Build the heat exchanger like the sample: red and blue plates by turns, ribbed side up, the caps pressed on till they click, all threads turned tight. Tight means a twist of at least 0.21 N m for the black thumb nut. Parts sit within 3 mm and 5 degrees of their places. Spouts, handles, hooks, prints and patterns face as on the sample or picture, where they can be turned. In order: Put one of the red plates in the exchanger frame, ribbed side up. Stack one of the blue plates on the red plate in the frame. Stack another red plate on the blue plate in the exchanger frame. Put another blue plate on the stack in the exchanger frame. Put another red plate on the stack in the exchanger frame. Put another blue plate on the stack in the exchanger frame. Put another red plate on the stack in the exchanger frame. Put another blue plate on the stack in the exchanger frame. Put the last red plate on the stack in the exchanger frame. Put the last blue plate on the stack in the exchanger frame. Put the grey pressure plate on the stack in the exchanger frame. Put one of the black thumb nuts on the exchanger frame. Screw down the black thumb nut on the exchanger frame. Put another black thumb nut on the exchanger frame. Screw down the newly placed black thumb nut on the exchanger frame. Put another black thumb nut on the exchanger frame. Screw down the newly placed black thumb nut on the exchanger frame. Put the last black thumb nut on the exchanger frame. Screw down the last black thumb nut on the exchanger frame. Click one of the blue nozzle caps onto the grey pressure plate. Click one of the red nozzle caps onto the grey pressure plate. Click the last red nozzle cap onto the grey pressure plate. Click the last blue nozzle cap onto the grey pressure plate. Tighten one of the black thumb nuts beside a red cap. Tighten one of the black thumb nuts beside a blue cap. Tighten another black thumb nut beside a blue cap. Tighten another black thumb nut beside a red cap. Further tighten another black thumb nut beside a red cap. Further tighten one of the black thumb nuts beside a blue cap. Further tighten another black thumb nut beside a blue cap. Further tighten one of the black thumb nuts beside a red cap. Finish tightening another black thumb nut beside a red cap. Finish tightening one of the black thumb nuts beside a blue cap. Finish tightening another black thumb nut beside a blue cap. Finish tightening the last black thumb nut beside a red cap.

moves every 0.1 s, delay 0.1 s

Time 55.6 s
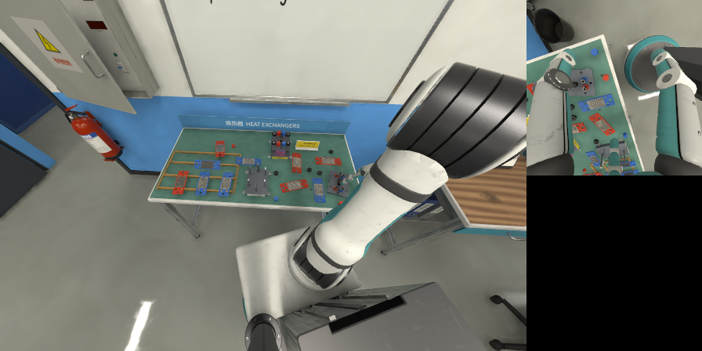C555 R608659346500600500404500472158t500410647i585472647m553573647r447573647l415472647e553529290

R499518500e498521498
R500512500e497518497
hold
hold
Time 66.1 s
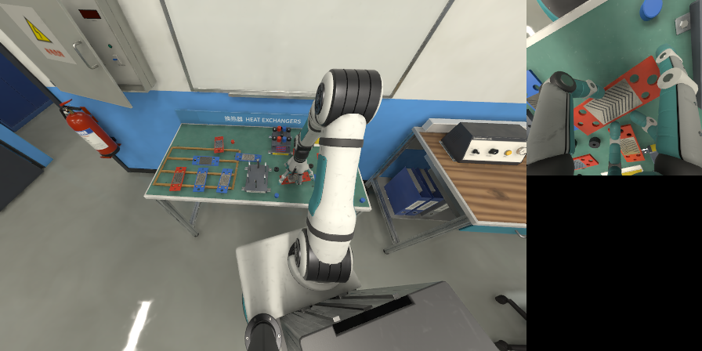C555 R542691386500600500489500599054t500465638i592470644m519529638r481529638l408470644e539545326

R466465502500535500500
R465478503500537500500
R464491503500538501500t500515492i499500501m499489496r502489496l501500501
R464498502500537501500
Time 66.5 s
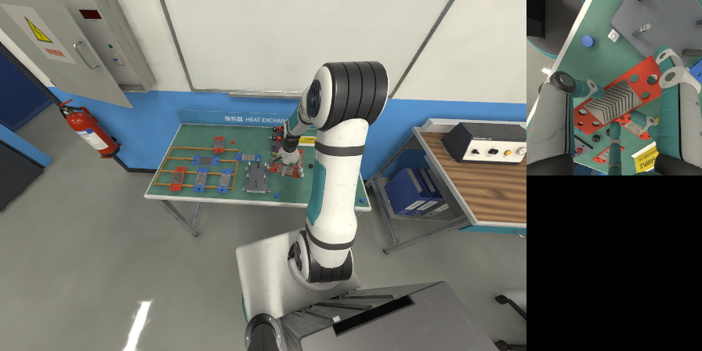C555 R527677388501600500539499592054t500464638i589471645m519529638r481529638l411471645e533539318

R465499502500537501500
R465499502500538501500
R465499502500538501500t500515491r501488495
R466499502500537500500
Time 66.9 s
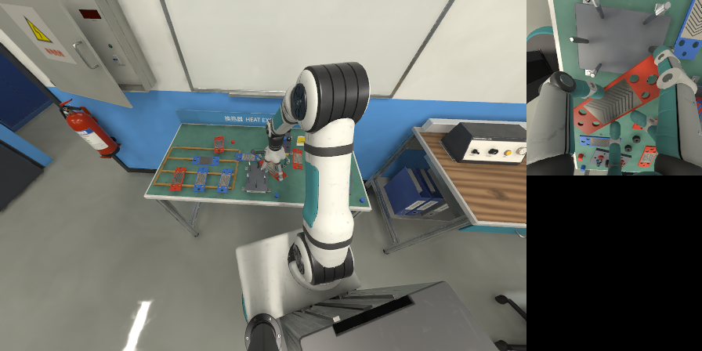C555 R512676389500600500582500557054t500464638i589471645m519529638r481529638l411471645e527541319

R467499502500535500500
R471499502500530501500
R478499502500524501500m500489496r500488496
R488500500500515500500
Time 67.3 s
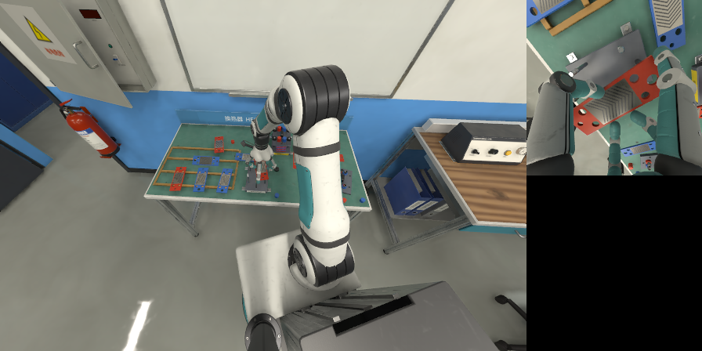C555 R497676390500600500600500509054t500464638i589471645m519529638r481529638l411471646e521543320

R494500500501508500500
hold
R501499499500500501500t500516491m501488497
hold
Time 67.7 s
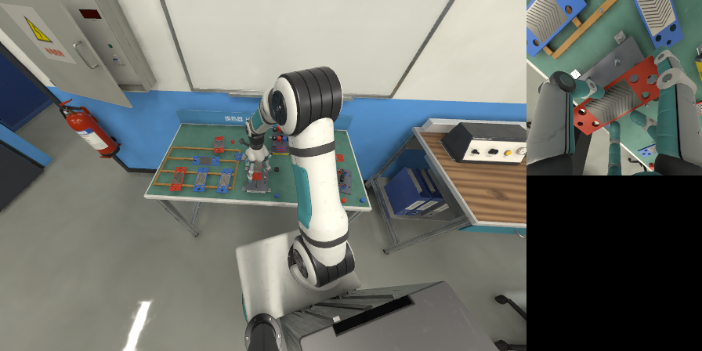C555 R493677390501600500600499494054t500464638i589471645m519529638r481529638l411471646e519544321

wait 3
Rm502488496r499488496
R502499500
hold
hold
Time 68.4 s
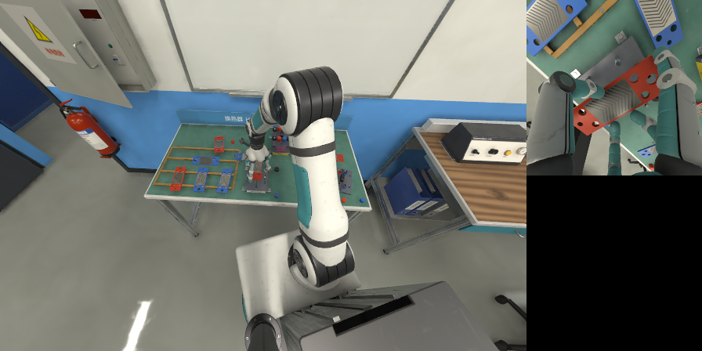C555 R493677390500600500600500494054t500464638i589471646m519528638r481529638l411471646e519544321

R501499499
Rt500516490m503488496r498488496
hold
hold
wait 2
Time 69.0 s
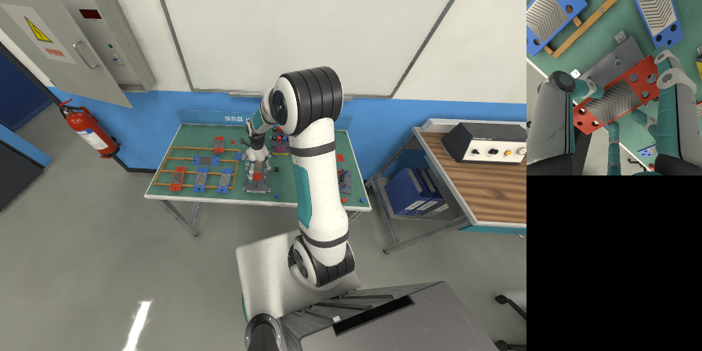C555 R493677390500600500600500494055t500463638i589471646m521528638r479528638l411471646e519544321

hold
R502501499500501500500
R503503499
R503503499t500517490m499489496
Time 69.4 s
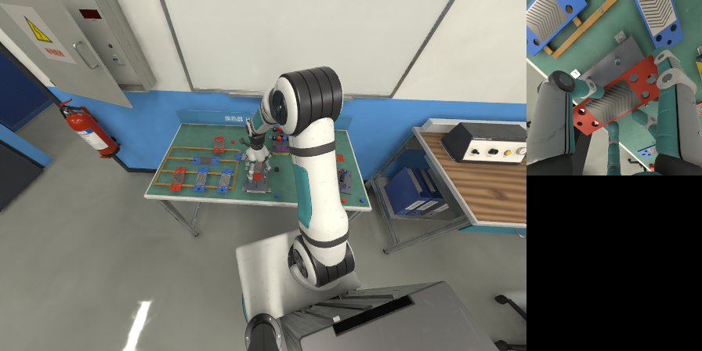C555 R493677390500600500600500494055t500463638i589471646m522528638r479528638l411471646e519544321

R502503500
R502505500
R501506499
R501506499
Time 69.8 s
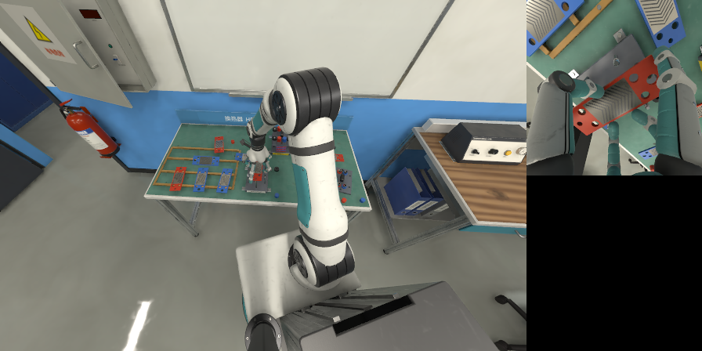C555 R494679390500600500600500493055t500463638i589471646m522528638r479528638l411471646e519545322

R501505499
R501506500
R501507499
R501511499m498490496r500489497
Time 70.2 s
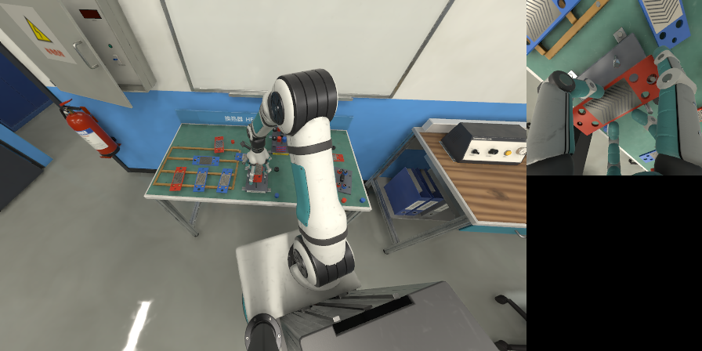C555 R494682390500600500600500493055t500463638i589471646m522528638r479528638l411471646e519546324

R501515498
R501519498
R501518499
R501517498
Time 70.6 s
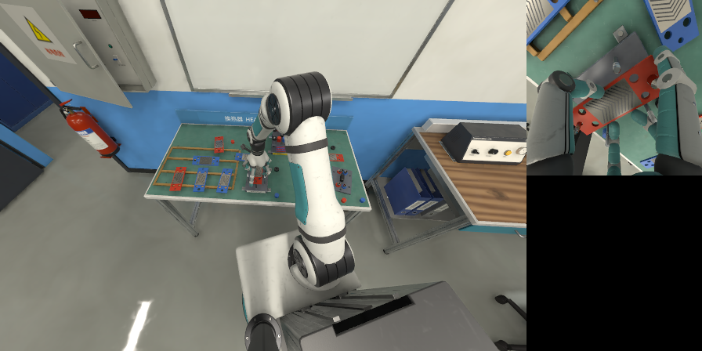C555 R494688390500600500600500494055t500464638i589471645m521528638r479528638l411471646e517548327

R501517498
R501517498
R501517498
R501512498
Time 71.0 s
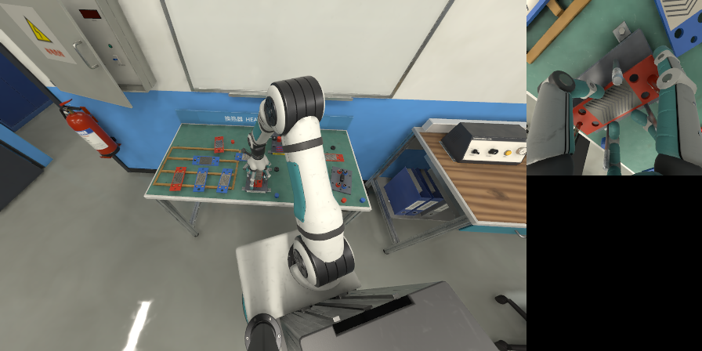C555 R494695390500600500600500494055t500464638i589471645m521528638r479528638l411471646e516552331

R501507498
hold
Rt500513493i500501500m498493498r501493498
Rt500505498i500501500m500497499r500497499
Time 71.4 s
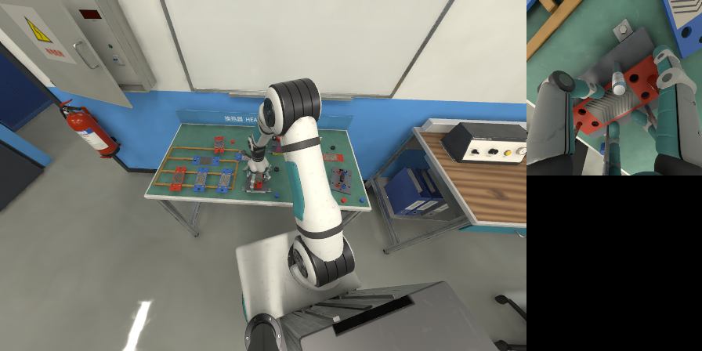C555 R494697390500600500600500494055t500464638i589470645m521528638r479528638l411471646e515554332

Rt500500501i500501500m500500501r500500501
Rt500499501i500501500m501501501r499501501
R501502499t500499501i500501500m502501502r498501502
Rt500498502i500501500m502501502r497501502
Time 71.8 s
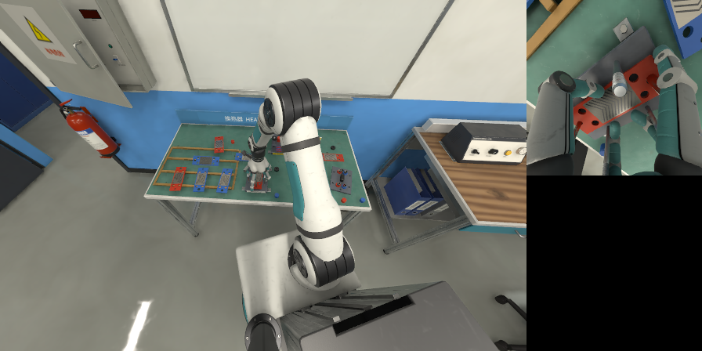C555 R494698390500600500600500494055t500463638i589470645m520529639r481529639l411471646e515554332

Rt500499502m502501503r497501503
Rm502501503r497501503
hold
Ri500501501m502500501r498499501
Rt500499501r498498501
Rt500498501m501499500
Rt500497501r498497500
Ri500502500m501498500
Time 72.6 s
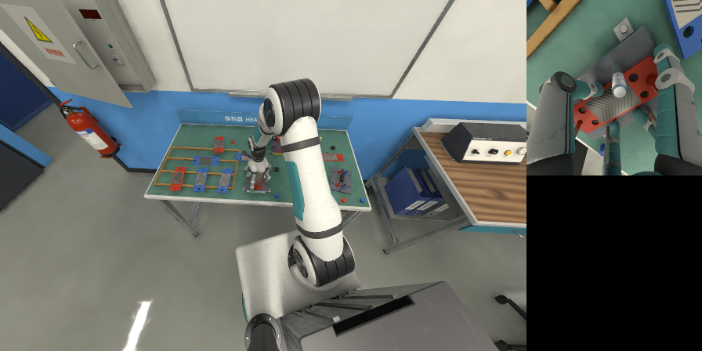C555 R494698390500600500600500495062t500460641i590469645m522532643r477532643l411471645e515554333

Ri498502501
R501499499t500501499i522495484m501500498r499499498l476493484
R501494499t500503499m501500500r499500500
R501485499t500507498i517496488m499498499r501498499l484495488
R500469499t500507497i501500500m498497499r502497499l497499498
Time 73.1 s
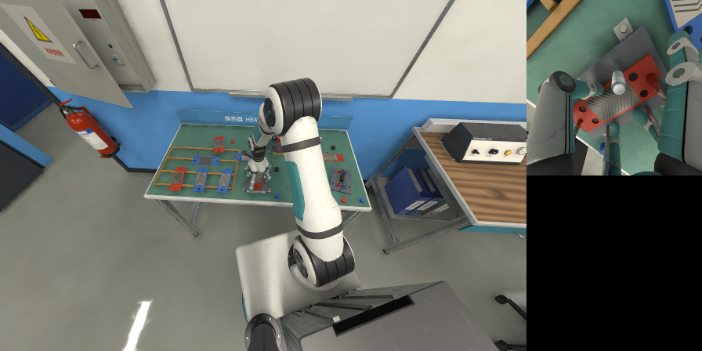C555 R494697390500600500600500494062t500461641i607465633m523532642r477532642l391465633e516554332

R500456499t500506497m497496498r503496498l503501503
R500453499500500500500t500504498i494502505r502496499l504501503
R500459502500497500500t500494502i505499495m502502499r497501498l496499496
R497475509500489499500i507498494r497502499l496499497
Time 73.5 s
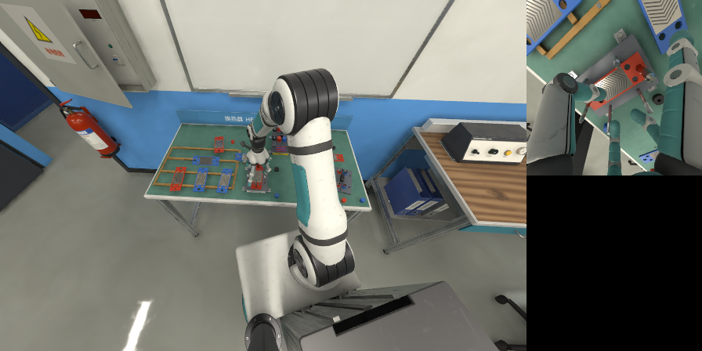C555 R494679390500600500600500494051t500468638i605466636m520528640r480528641l395466636e519545323

R494489518500480499500t500494502l494498495
R491497526501471500500
R489499531501465501500l496499496
R488499533501462501500t500501500l497499497
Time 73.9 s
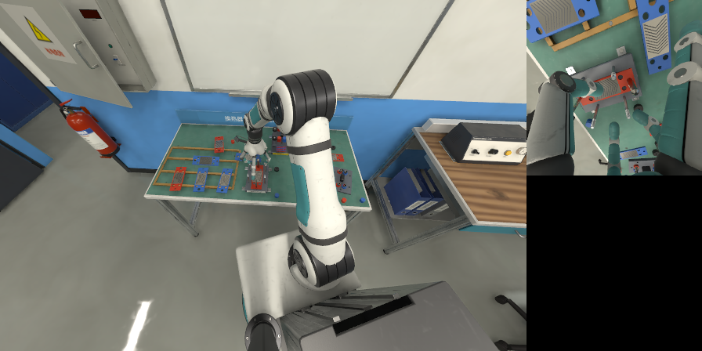C555 R490675399500600501596500529061t500462640i613463629m522531640r477531640l390464632e518546324

R488499534501461500500t500501500
R488499534502461501500t500499500l496499496
R487500534502461501500t500499500
R488501533501462501500l497499497
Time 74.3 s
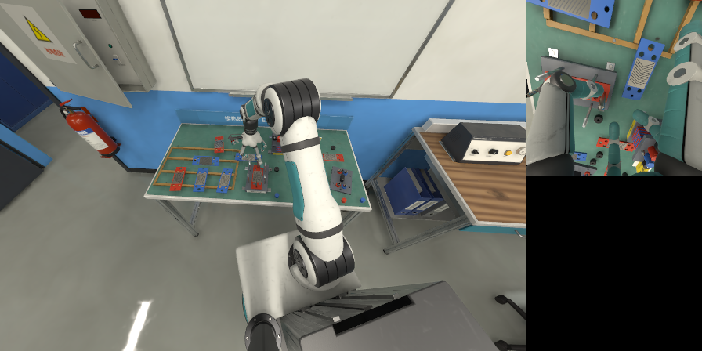C555 R484675414498600502564500577061t500462640i613463629m523531640r477531640l389464631e515554332

R488505532501463501500l497499497
R490517528501468502500
R492530522501474502500
R496538513501483501500
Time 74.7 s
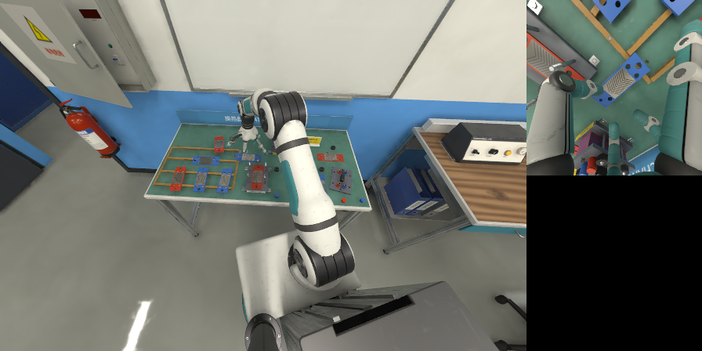C555 R479680427496600501518500598061t500461640i613463629m523531640r477531640l388464630e513566341

R499538506501492500500
R500528502
R501516500
R501506499
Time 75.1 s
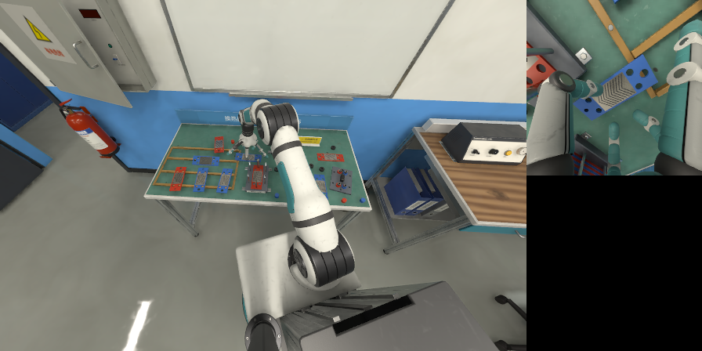C555 R478695430496600501507500600061t500461640i613463629m523531640r477531640l388464630e511577348

hold
hold
hold
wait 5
R501506500499499500500
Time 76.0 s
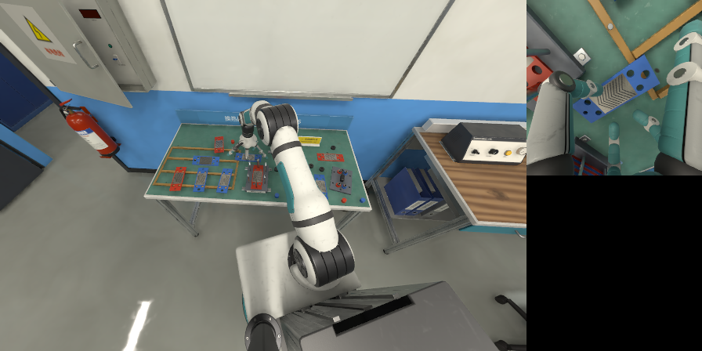C555 R478696430495600501507499600061t500461640i613463629m523531640r477531640l388464630e510578348

R501513500498499501500
R501515500
R501511500500500500500
R500508500
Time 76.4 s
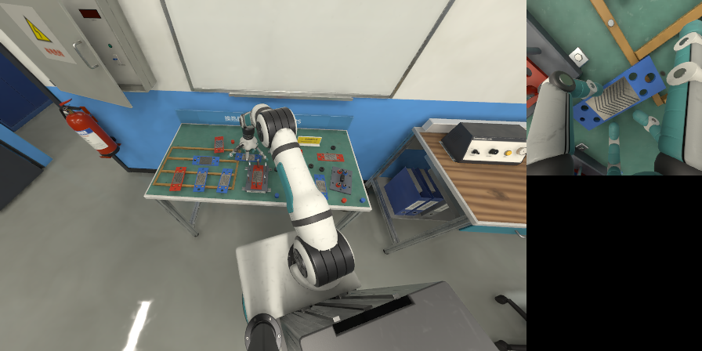C555 R478701430495600499506501600061t500461640i613463629m523531640r477531640l388464630e510582350

R500506499
R501504499
R501503499
Rt500501500
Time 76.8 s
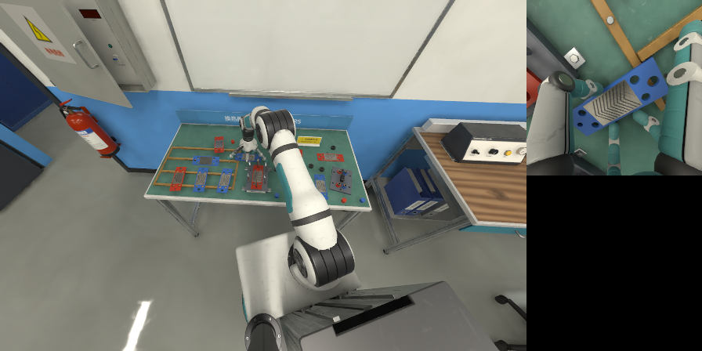C555 R478703430495600499506501600062t500461640i613463629m523531640r477531640l388464630e510584351

hold
Rt500505498m499498499r501498499l499499499
Rt500510496i498501502m496494498r505494498l501500501
Rt500515493i495502505m493489495r507490495l504501504
Rt500516493i494502506m492488495r508488495l507502506
Ri494502505l507502506
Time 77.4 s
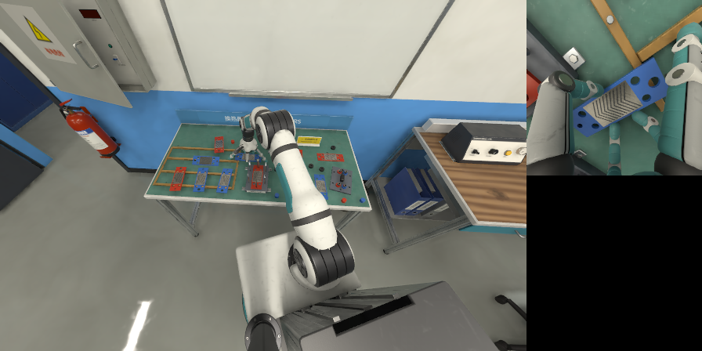C555 R478704430495600499506501600057t500463639i610464632m520530639r480530639l390464632e509584351

Rt500510496i493502506m496492497r504492497l506502505
Rt500511495i495502504m496492496l505502504
Ri497501502m496491496r504491496
R501501499
